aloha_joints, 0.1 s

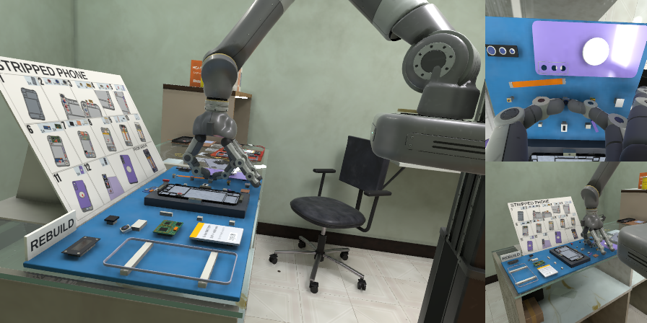R joints 23 42 34 116 -51 40 -166, 536 46 22, 0 0 -100, -97 -25 0, 5, tips 0 -15 158, 30 122 159, 0 13 161, -30 122 159. Torso joints 906. Base. Camera 192 749 240, 34 -92 -21, -93 -37 10
[0.397, 0.734, 0.587, 2.021, -0.893, 0.701, -2.890, 0.03, 0.000, -0.015, 0.158, 0.030, 0.122, 0.159, 0.000, 0.013, 0.161, -0.030, 0.122, 0.159, 0.906, 0.000, 0.000, 0.000]

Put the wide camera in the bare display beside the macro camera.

[0.364, 0.713, 0.580, 2.019, -0.857, 0.709, -2.781, 0.02, 0.000, -0.015, 0.158, 0.030, 0.123, 0.159, 0.000, 0.011, 0.160, -0.030, 0.123, 0.159, 0.906, 0.000, 0.000, 0.000]
